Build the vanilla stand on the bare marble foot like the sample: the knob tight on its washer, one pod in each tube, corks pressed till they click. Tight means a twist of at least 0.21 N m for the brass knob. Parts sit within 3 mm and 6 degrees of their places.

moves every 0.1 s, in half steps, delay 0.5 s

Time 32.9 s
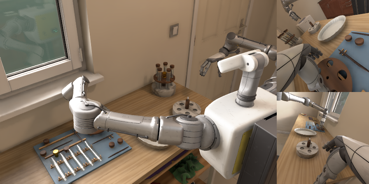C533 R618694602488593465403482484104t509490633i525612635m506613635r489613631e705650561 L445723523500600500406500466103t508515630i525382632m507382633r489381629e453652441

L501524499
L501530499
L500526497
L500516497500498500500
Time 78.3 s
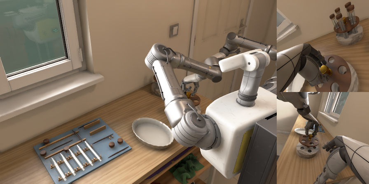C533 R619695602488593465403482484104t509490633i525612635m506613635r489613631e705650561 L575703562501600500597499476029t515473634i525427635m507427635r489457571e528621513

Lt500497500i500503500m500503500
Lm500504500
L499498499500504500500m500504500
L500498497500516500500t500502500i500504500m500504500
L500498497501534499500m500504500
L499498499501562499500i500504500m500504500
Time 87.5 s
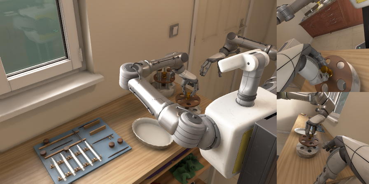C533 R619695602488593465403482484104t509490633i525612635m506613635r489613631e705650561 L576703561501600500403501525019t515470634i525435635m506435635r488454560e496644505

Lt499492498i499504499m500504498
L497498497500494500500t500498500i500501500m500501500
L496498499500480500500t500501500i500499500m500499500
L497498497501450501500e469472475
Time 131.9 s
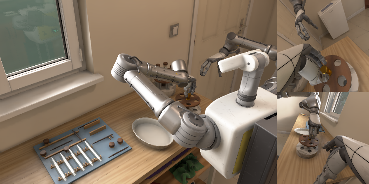C533 R619694602488593465403482484104t509490633i525612635m506613635r489613631e705650561 L576704562500600500435500424029t515472634i526426636m507427636r489457570e488627495

Lt502477493i498509497m499508496r500500498
Lt504463486i497514494m499514493r500500497
Lt505459482i497518492m499517491r500500497
Lt505460482i497519492m499518491r500500497
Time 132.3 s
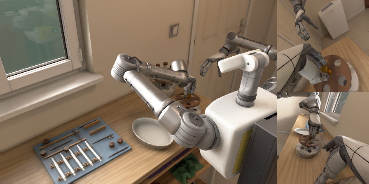C533 R618694602488593465403482484104t509490633i525612635m506613635r489613631e705650561 L576704562500600500435500424022t515471635i526432636m507432636r489456571e488627495

Lt505461482r500500497
Lt504461483r500500497
Lt504461483r500500497
Lt504461483r500499497
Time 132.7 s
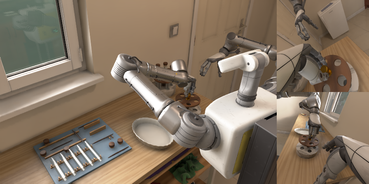C533 R618694602488593465403482484104t509490633i525612635m506613635r489613631e705650561 L576704562500600500435500424018t516468634i526433635m506433635r489456569e488627495

L501498499500512500500t504461482r500499497
L503498497500526500500t504461482r500499497
L501498496500544500500t504461482r500499498
L500498497500558500500t504461482m501516492
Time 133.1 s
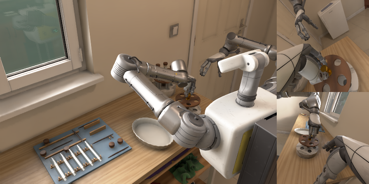C533 R618694602488593465403482484104t509490633i525612635m506613635r489613631e705650561 L575704562500600500435500424017t516468634i526434635m505434635r489456565e488627495

L501498499501568499500t504462483i496520492m501517492r500498499
L501498499501574499500t503462483
L503498497501568499500t503462483
L503498497499556499500t503462483
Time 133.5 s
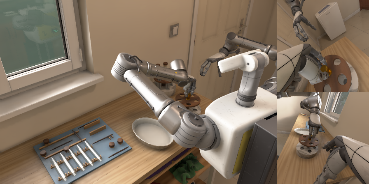C533 R618694602488593465403482484104t509490633i525612635m506613635r489613631e705650561 L576704562500600499427499432017t516467634i526434635m505434635r489455561e490624495

L503498497500534500500t503462483
L504498496500516500500t503462483
Lt503462483m501516492
Lt503462483
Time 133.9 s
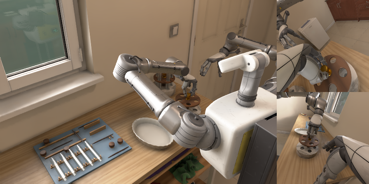C533 R618694602488593465403482484104t509490633i525612635m506613635r489613631e705650561 L575704562500600500403500477017t516467634i525433635m505435635r489453560e490634498

Lt502469488i498517494m501513494
L503498494500498500500t500488497i499507498m500505498
L503498494500488500500t500501500i499500500m499500500
L501498496500462500500i499499500m500499500e497456486
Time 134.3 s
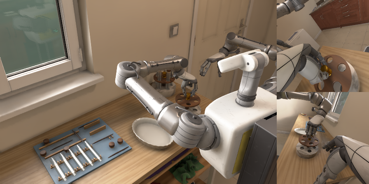C533 R618695602488593465403482484104t509490633i525612635m506613635r489613631e705650561 L575704562500600500400500490017t516467634i525433635m505435635r489453560e490639500

L500500497500436500500i500499500m500498500
L500498497500432500500t500499500i500499500m500498500
L500498494501446499500t500501500i500497500m500497500
L500498494501468499500t500503499i500494500m500494500r500501503
Li500496500m501494500r500501505
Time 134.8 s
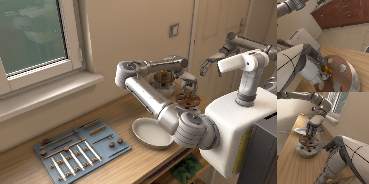C533 R619695602488593465403482484104t509490633i525612635m506613635r489613631e705650561 L576704562500600500402500478021t515471635i525432636m504435635r489453560e490635499

Lt500501500i501498500m502496500r500501506
Lr500501506
Lt500499500i500502499m501501500r500502506
Lt501495500i500506500m501505500
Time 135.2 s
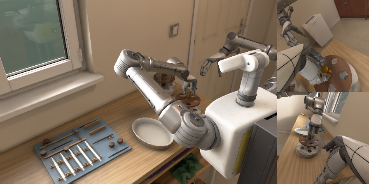C533 R619694602488593465403482484104t509490633i525612635m506613635r489613631e705650561 L576704562500600500417500445025t515472635i525429636m505432635r489453560e493620495

Lt501495500i500505500
Li500504500m500505500
Lt500501500i500505500m500505500
Li500505500m499500500
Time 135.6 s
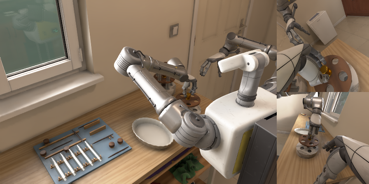C533 R618695602488593465403482484104t509490633i525612635m506613635r489613631e705650561 L576704562500600500418500443030t515473634i526426636m506427635r489455568e493620495

Lt501493498i500502499m500503498
Lt502477493i498508497m499509496r500500498
Lt503469489i498511495m499513494r500500497
Lt503472490i498512495r500500497
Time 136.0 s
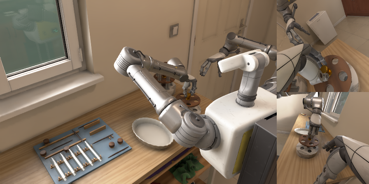C533 R618694602488593465403482484104t509490633i525612635m506613635r489613631e705650561 L576704562500600500418500443022t515471634i526432636m507432636r489456571e493620495

Lt503471490i498514495m500513495r500500497
Lt503468487i497516494m500515493r500500497
Lt504465485i497517494m500516493r500500497
Lt504465485r500500497
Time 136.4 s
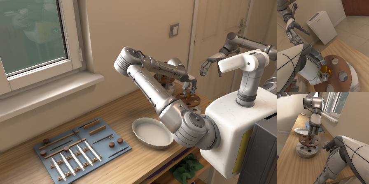C533 R618694602488593465403482484104t509490633i525612635m506613635r489613631e705650561 L576704562500600500418500443019t516468634i526433635m506433635r489456569e492620495

Lt504465485r500499497
Lt504463484i496518493m499518492r500499497
L503498497500508500500t504463484
L503498497500518500500t504463484r500499498
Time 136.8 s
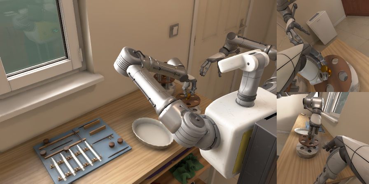C533 R618694602488593465403482484104t509490633i525612635m506613635r489613631e705650561 L576704562500600500418500443018t516468634i526434635m507433635r489456565e492620495

L501498496500530500500t504463484
L500498497500538500500t504463484r499499499
L500498497500546500500t504463484
L501498496501552499500t504463484r500499500
